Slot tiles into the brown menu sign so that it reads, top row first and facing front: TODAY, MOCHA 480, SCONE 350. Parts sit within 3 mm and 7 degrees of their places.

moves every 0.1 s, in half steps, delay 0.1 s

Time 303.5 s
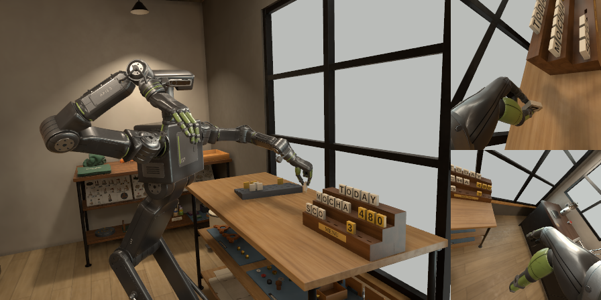C509 R461525484499600501592501460096t515488623i521606624m504606625r487607622l472604602e375517486 L590605640516597519411506544001t516466624i516444626m506455563r489457556l478458551e517548706

B510491503
hold
hold
hold
hold
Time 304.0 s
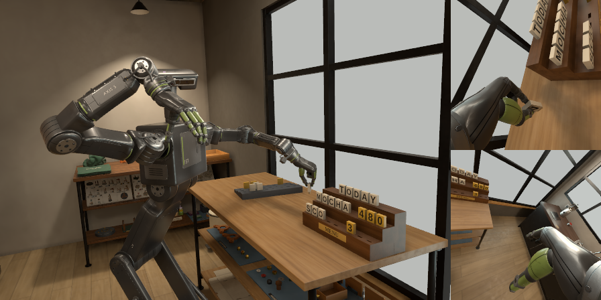C509 R465525479500600500592500461096t515488623i521606624m504606625r487607622l472604602e379516479 L592604636516597519410506543001t516466624i516444626m506455563r489457556l478458551e518548700

hold
hold
hold
hold
L498498501500498500500
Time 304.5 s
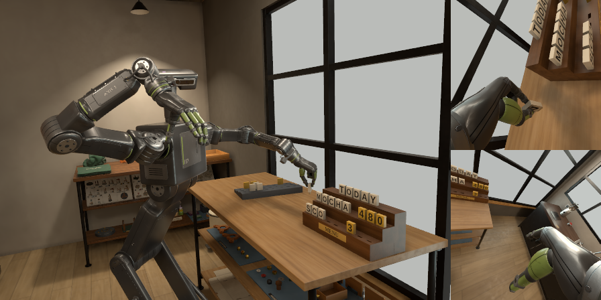C509 R466525478499600501592501461096t515488623i521606624m504606625r487607622l472604602e379517479 L592605635516597519410506543001t516466624i516444626m506455563r489457556l478458551e519548700

L498498491500492500500
L499490476500484500500
L500458447500478500500
L502424423500474500500
L500420403500472500500
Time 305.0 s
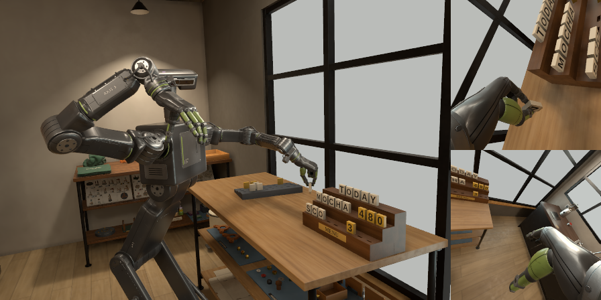C509 R465525478500600500592500461096t515488623i521606624m504606625r487607622l472604602e379517479 L592601630513597520406506533001t516466624i516444626m506455563r489457556l478458551e524550695

L499432388502472499500
L500452383502470499500e564492372
L502470383500468500500e552490363
L501490384500468500500e537496360
L500508387502468499500e520504357
